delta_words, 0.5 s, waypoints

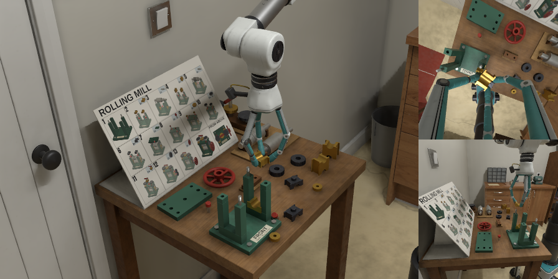R 93 790 1144, 0 100 0, 74 0 67, 29, tips 0 -31 201, 16 9 199, -12 5 200. Base. Camera 972, -3 54 84, 100 6 0

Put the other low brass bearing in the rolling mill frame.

R left 77 down 11 near 98 ccw 14 close 15t500507499i499496499m502493499 B500500500
